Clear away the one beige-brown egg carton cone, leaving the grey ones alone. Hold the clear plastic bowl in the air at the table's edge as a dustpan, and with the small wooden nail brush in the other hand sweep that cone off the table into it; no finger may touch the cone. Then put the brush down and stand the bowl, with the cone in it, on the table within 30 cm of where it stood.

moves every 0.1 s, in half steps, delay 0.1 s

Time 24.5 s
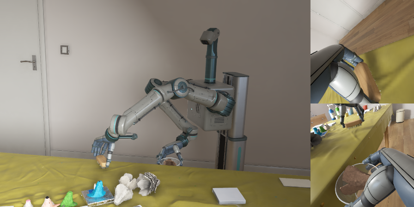C513 R521657616497562422400500504092t515491622i521601620m504595623r488594619l472594602e501581704 L445641587474596493545505411090t515512621i521407622m504406623r488411619l472411604e527566618

L492516499
L497506500498500501500
hold
hold
L500500500i500505501
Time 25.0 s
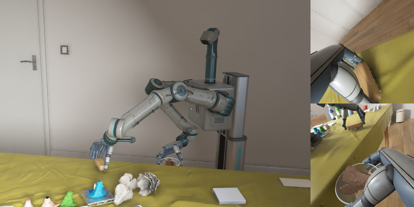C513 R521657616497562422400500504092t515491622i521601620m504595623r488594619l472594602e501581704 L444644587473596492546505411090t515512621i521407622m504406623r488411619l472411604e526570617

R500492500 Lt500498500i500503500m500502500
R501480502 L500498500t500501500i500499500m500499500
R501464504 Lt500503499i500498500m500497500r500497500l500498499
R501448504 Lt498504498i500496499m500495500r500495500l500496499
R500436503500498500500 Lt502510495i500487495m500483495r500481498l499485492
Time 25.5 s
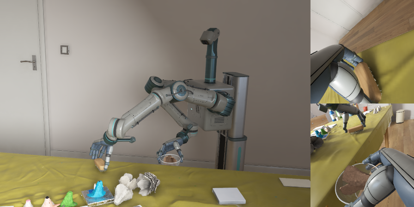C513 R521651616497562422400500504092t515491622i521601620m504595623r488594619l472594602e501578705 L443644587473596492546505411093t515514620i521405622m504404623r488409619l472410604e526569617

R499432493500494500500 L500498500t500512495i500482492m500482494r500480495l500485492
R493448467500488500500 L503490500t500505497i500486493r500482494l501488493
R486470444500480500500 L507476502t499498500i500492495r500490495
R483488428500474500500 L515452503r500495498l500495496
R482496423498472501500 L525430508
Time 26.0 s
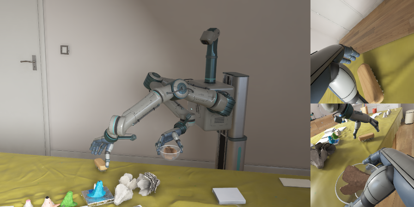C513 R519638606508562422400500490092t515491622i521601620m504595623r488594619l472594602e498575711 L445638587473596492546505411093t515521617i521387613m504385617r488385613l472393594e528564619

R484500422497474500500 L536416514e531424521
R484502422499474498500 L544410515
R487504435500478500500 L545416517l500499499
R490508451498484501500 L541430515
R492516465498490501500 L532448513
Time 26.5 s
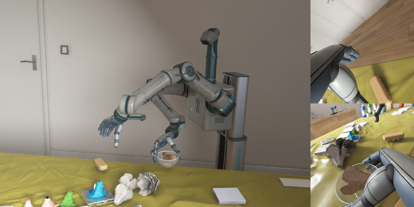C513 R516638589523562425404500471092t515491622i521601620m504595623r488594619l472594602e498582708 L455618591473596492545505411093t515520617i521386613m504385617r488385613l472389592e535548624

R495522475500496500500 L519468507
R497522484 L508486504
R498516488
R499510496
hold
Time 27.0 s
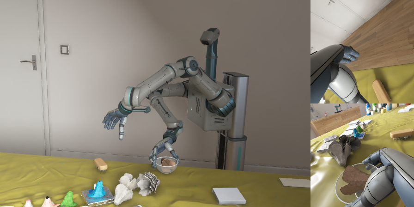C513 R515643583525562425405500468092t515491622i521601620m504595623r488594619l472594602e500587704 L458612593473596492545505411093t515520617i521386613m504385617r488385613l472389592e539542628

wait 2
Rt499504501i500497501m499498500
R500500500t500501500i500499500m500499500
Rt500499500i500501500m500501500r500501500l500501500
Rt500497499i500503499m500503500r500504500l500503499
Rt500495498i500505498m500505500r500506500l500504498
R498500501t500487494i500515490m500522492r500518495l500518488
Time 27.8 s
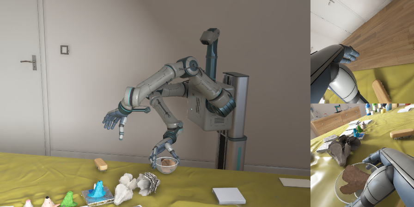C513 R515643583525562425405500468093t516488621i522603619m504597623r488596620l472596602e500587704 L458612593473596492545505411093t515520617i521386613m504385617r488385613l472389592e539542628

R496494508t500486493i500515489m500519492r500521491
R494484518t500490495i500510492m500514493r500517492
R489468536m500507496r500509495l499505495
R483458551t499498499r500504498l499503497e470472554
R479452559i500500501m500502499e471464561
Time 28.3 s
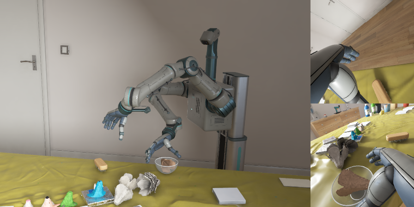C513 R513638589525562425405500468093t516474615i522618609m504619614r487619611l471613589e498583708 L458612593473596492545505411093t515520617i521386613m504385617r488385613l472389592e539542628

R478448563e475460566 L500500500
R479448562
R481454555
R485464541
R491478526
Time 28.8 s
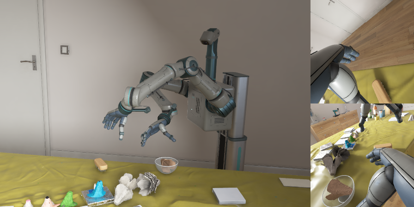C513 R508625605525562425405500468093t515474615i522618610m504620614r487620610l471615588e492574726 L458612593473596492545505411093t515520617i521386613m504385617r488385613l472389592e539542628

R496490511
R500498503
hold
hold
hold
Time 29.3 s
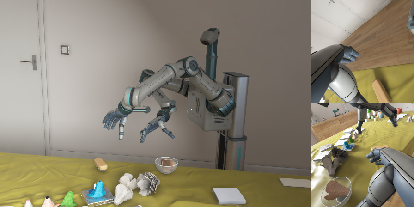C513 R507623608525562425405500468093t515474615i522618610m504620614r487620610l471615588e491571730 L458612593473596492545505411093t515520617i521386613m504385617r488385613l472389592e539542628

hold
hold
hold
hold
hold
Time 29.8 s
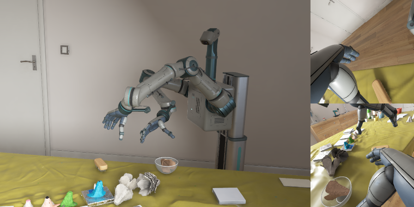C513 R507623608525562425405500468093t515474615i522618610m504620614r487620610l471615588e491571730 L458612593473596492545505411093t515520617i521386613m504385617r488385613l472389592e539542628

done
